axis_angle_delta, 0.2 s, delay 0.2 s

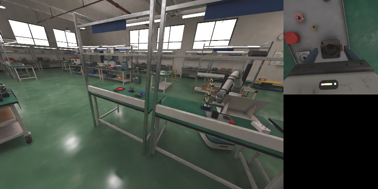R 441 -470 881, 18 -9 -98, -45 -89 0, 88. Base. Camera 1557 -1317 1492, -93 -8 -37, -10 99 3

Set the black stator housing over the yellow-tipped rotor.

position: 0.0 0.0 -0.2
base: 0.0 0.0 0.0
